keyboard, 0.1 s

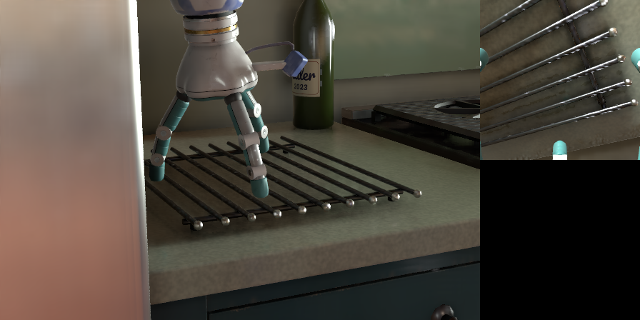R -21 221 910, 8 99 12, -53 14 -83, 142, tips 0 -82 147, 71 41 147, -71 41 147. Camera 283, 0 23 97, 100 2 0

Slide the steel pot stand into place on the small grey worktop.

> f1 s2
